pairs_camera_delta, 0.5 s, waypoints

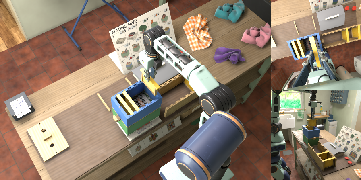R 69 -64 1387, -2 51 86, 82 -49 30, 17. Base. Camera 2403, 2 -51 -86

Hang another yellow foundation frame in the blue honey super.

position x=-59 y=+50 z=+15 rotation rx=-0.6 ry=-0.4 rz=+0.1 grip=-17 | base forward=+0 left=+0 turn_left=+0.0
